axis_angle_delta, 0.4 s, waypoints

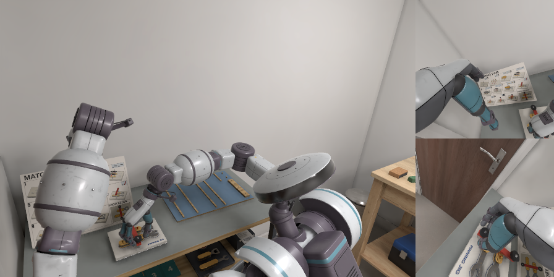R 623 265 74, 1 0 -100, 12 99 0, 35, tips 21 30 153, 34 86 155, 9 86 155. L 659 397 449, 24 -8 -97, -97 -4 -24, 119, tips 22 14 152, 30 -130 154, 6 -130 154. Base. Camera -164 690 884, 64 -65 -40, -70 -71 3

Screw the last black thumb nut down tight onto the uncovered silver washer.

right position: 0.1 0.0 -0.1; rotation: 0.00 0.01 1.00 37.2; gripper: 3.6; thumb: 0.0 0.0 0.0; index: 0.0 0.0 0.0; middle: 0.0 -0.1 0.0
left position: 0.0 0.0 0.0
base: 0.0 0.0 0.0
